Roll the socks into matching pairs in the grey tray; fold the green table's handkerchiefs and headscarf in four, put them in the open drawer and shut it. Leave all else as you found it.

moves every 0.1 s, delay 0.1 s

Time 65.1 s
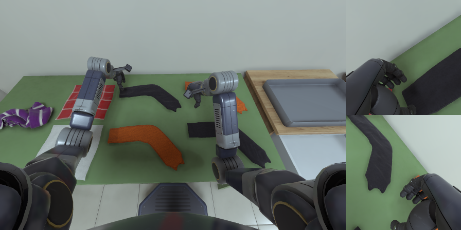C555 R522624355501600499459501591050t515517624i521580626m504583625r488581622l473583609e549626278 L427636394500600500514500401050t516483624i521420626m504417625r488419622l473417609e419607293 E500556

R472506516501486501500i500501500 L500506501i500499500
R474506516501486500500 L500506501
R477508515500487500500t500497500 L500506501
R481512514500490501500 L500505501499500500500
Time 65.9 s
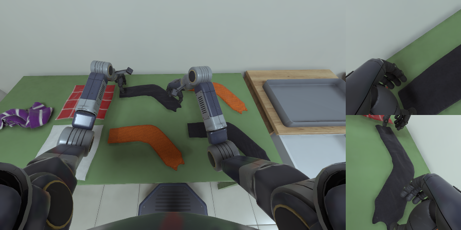C555 R502636368501600499430501572052t515514624i521581625m504581625r488581622l473583609e546620288 L427642396500600499513499401052t515487624i521419625m504420625r488419622l473417609e420607294 E500556

R493522506501496501500 L500503500
R497512503
R500503500
hold
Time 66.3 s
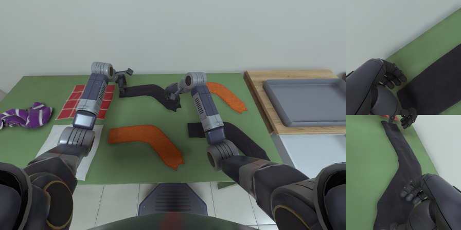C555 R499644371500600500427500569052t515514624i521581625m504581625r488581622l473583609e545620287 L426643396500600499514499401052t515487624i521419625m504420625r488419622l473417609e420607294 E500556

R501499499500500500500
hold
L501500499
R499501500 L501502498
R498504501 L502503496
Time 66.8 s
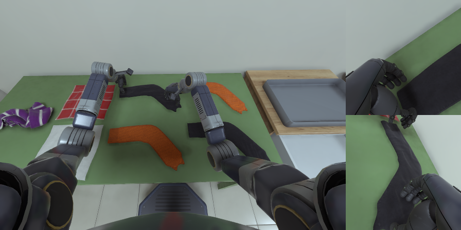C555 R499644371500600500427500569052t515514624i521581625m504581625r488581622l473583609e545620288 L426643396500600499514499401052t515487624i521419625m504420625r488419622l473417609e420607294 E500556

R497506502 L503504495
R497506503 L503506495
R498505503 L502506495
R498504502 L502505496
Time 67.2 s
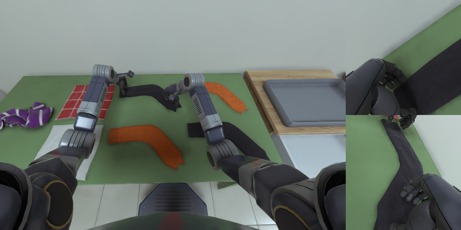C555 R498646372500600500427500569052t515514624i521581625m504581625r488581622l473583609e545620288 L427646395500600499514499401052t515487624i521419625m504420625r488419622l473417609e421609292 E500556

R499502501 L502502497
hold
hold
hold
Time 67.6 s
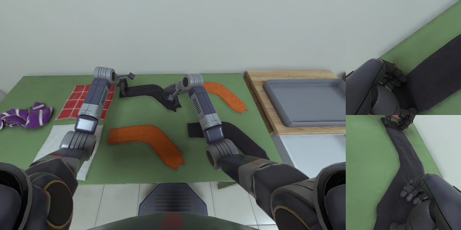C555 R497648373500600500427500569052t515514624i521581625m504581625r488581622l473583609e544619289 L428648394500600499514499401052t515487624i521419625m504420625r488419622l473417609e421610291 E500556

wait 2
R501499498
hold
R501499498
hold
R501499499
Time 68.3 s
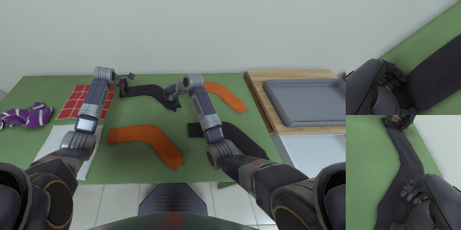C555 R497647373500600500427500569052t515514624i521581625m504581625r488581622l473583609e544619288 L428647394500600499514499401052t515487624i521419625m504420625r488419622l473417609e421610291 E500556

hold
R501500499 L501500499
R501502499 L501501499
L501501499
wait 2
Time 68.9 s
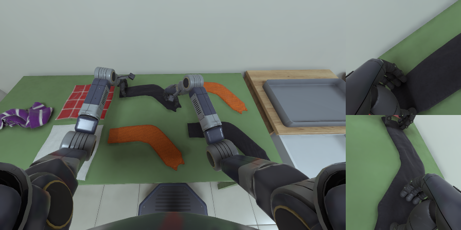C555 R498648373500600500427500569052t515514624i521581625m504581625r488581622l473583609e545620288 L428648394500600499514499401052t515487624i521419625m504420625r488419622l473417609e421610291 E500556

R500501499 L500501499
R500502499 L500502499
hold
hold
hold
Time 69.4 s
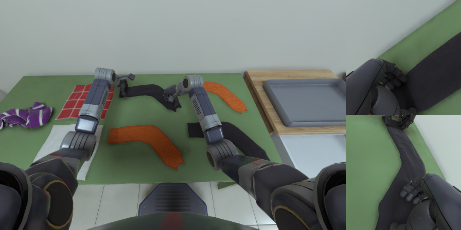C555 R497649373500600500427500569052t515514624i521581625m504581625r488581622l473583609e545620288 L428649394500600499514499401052t515487624i521419625m504420625r488419622l473417609e421610291 E500556

R501501499 L501501499
R501502499 L501502499
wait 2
R501501499
R501502499
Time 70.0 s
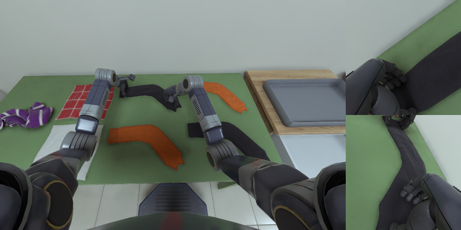C555 R497650373500600500427500569052t515514624i521581625m504581625r488581622l473583609e545620288 L428650394500600499514499401052t515487624i521419625m504420625r488419622l473417609e421610291 E500556

R501502499
hold
R501502499 Li500501500
hold
Rt500504500i500496500m500496500r500496500l500496500 Lt500496500i500504500m500504500r500504500l500504500
R501501499t500505500i500495500m500495500r500495500l500495500 L500501499t500495500i500505500m500505500r500505500l500505500
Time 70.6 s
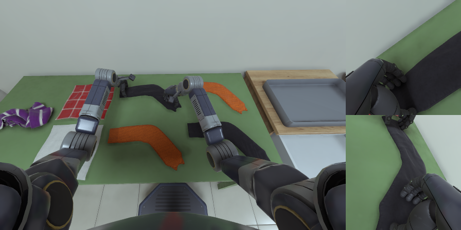C555 R497650373500600500427500569052t515513624i521580625m504580625r488581622l473583609e545620288 L428650394500600499514499401052t515487624i521420625m504420625r488419622l473417609e421610291 E500556

Ri500495500r500495500l500495500 Li500505500m500505500r500505500l500505500
Rt500504500i500495500m500495500r500495500l500495500 L501501498t500496500i500505500m500505500r500505500l500505500
Rt500504500i500495500m500495500r500495500l500495500 L501501498t500496500i500505500m500505500r500505500l500505500
Ri500495500r500495500l500495500 Li500505500m500505500r500505500l500505500
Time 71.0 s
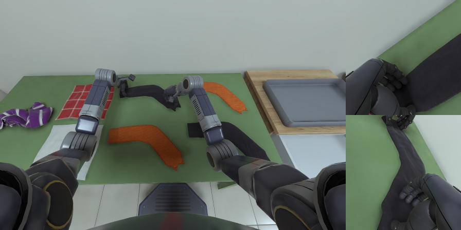C555 R497650373500600500427500569042t515518624i521575625m504575625r488574622l473576609e545620288 L428650394500600500514500401041t515481624i521425626m504426625r488426622l473424609e421610291 E500556

Rt500504500i500495500m500495500r500495500l500495500 Lt500496500i500505500m500505500r500505500l500505500
Rt500504500i500494500m500495500r500495500l500495500 Lt500496500i500506500m500505500r500505500l500505500
Rt500504500i500494500m500495500r500495500l500495500 Lt500496500i500506500m500505500r500505500l500505500
Rt500504500i500494500m500495500r500495500l500495500 Lt500496500i500506500m500505500r500505500l500505500
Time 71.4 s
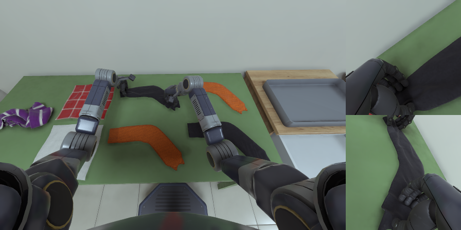C555 R497650373500600500427500569032t515522624i521569626m504569625r488568622l472570609e545620288 L428650394500600500514500401030t515477624i521431626m504432625r488432622l472430609e421610291 E500556

Rt500504500i500494500m500495500r500495500l500495500 Lt500496500i500506500m500505500r500505500l500505500
Rt500504500i500494500m500495500r500495500l500495500 Lt500496500i500506500m500505500r500505500l500505500
Rt500505500i500494500m500495500r500495500l500495500 Lt500495500i500506500m500505500r500505500l500505500
Rt500505500i500493500m500495500r500494500l500495500 Lt500495500i500506500m500505500r500505500l500505500
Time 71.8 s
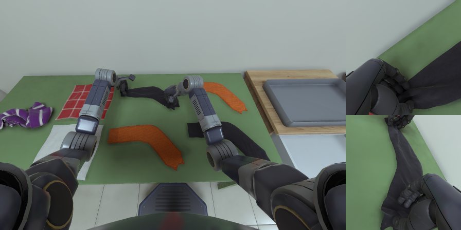C555 R497650373500600500427500569022t515527624i521563626m504564625r488562622l472563609e545620288 L428650394500600500514500401020t515473624i521438626m504438625r488438622l472437609e421610291 E500556

Rt500505500i500493500m500495500r500494500l500495500 Lt500495500i500506500m500505500r500505500l500505500
Rt500505500i500493499m500495500r500494500l500495500 Lt500495500i500507500m500505500r500505500l500505500
Rt500505500i500492499m500495500r500494500l500495500 Lt500494500i500507500m500505500r500505500l500505500
Rt500505500i500493499m500494500r500494500l500494500 Lt499494500i500507499m500505500r500505500l500505500
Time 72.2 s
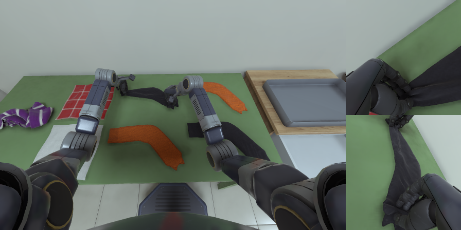C555 R497650373500600500427500569009t515532624i521555626m504558626r488555622l472557609e545620288 L428649394500600500514500401008t516468625i521445626m504444625r488444622l472443609e421610291 E500556

Rt500505500i500494499m500494500r500494499l501494500 Lt499494500i500507498m500505500r500506500l501506500
Rt500506500i500494499m500494500r500495499l501494500 Lt499493499i500506498m500506499r500506500l501506500
Rt500507500m500494500 Lt499497499m500506499
Rt500508499m500493499 Lt500488496i499506498m500503498
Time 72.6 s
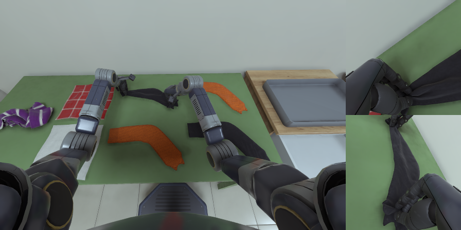C555 R497650373500600500427500569002t516535626i522550626m504553626r487548621l472550610e544620288 L428649394500600500514500401001t515466626i522449626m504449626r488451622l472450610e421610291 E500556

Rt501517494i499492497m500494497 Lt502475491i498512495m500505497
Rt502530487i498485493m501491495 Lt504464484i497518492m501508495
Rt504540480i497479490m501488493 Lt504462482i498520491m501509495
hold
